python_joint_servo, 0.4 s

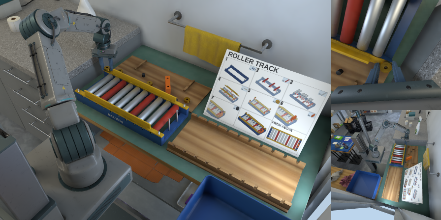R joints -63 50 -46 86 40 61 158, 540 324 78, 0 0 -100, -49 87 0, 31. Torso joints 475. Base. Camera -247 -539 912, 59 39 -70, 56 -83 1
arm.servo_j([-1.094, 0.878, -0.809, 1.507, 0.693, 1.061, 2.753])
arm.gripper.move(0.031)
torso.move(0.475)
base.move(0.000, 0.000, 0.000)

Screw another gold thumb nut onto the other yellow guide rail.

arm.servo_j([-1.095, 0.879, -0.810, 1.507, 0.694, 1.062, 2.761])
arm.gripper.move(0.040)
